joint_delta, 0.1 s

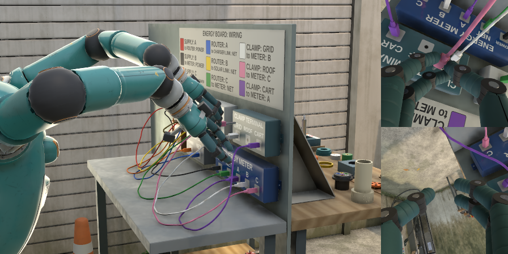R joints 145 106 -114 127 74 -59 -11, 525 -347 209, 68 0 -74, 30 92 27, 24, tips 0 -21 145, 12 20 147, -12 20 147. L joints 141 23 -93 76 80 -74 18, 595 -132 247, 68 -3 -73, -24 93 -27, 0, tips 0 8 145, 12 -13 147, -12 1 142. Torso joints 425. Base. Camera 27 -1455 510, 34 92 -19, 94 -35 -1

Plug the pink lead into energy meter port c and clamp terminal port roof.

R500500500500500500500501t500499500i500501500m500501500 L493485497489493503506500t500489495i500521489m500503498 B500500500
